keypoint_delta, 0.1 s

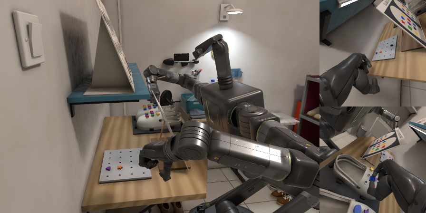R -25 387 1272, 1 100 -9, 15 -9 -98, 5, tips 18 31 106, 18 59 108, 7 44 67, -10 41 59, -22 40 54. L -18 385 593, -19 96 19, 66 27 -70, 23, tips 16 -20 106, 16 -73 107, 6 -44 74, -10 -40 66, -21 -39 59. Base. Camera 514, 0 29 96, 100 1 0

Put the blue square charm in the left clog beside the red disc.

R500511499501499496500500505t500501499i501496498m500500500r500500500l500500501 L500500500503501497497499503t501501500i500500500m500500500r500500500l500500500 B500500500
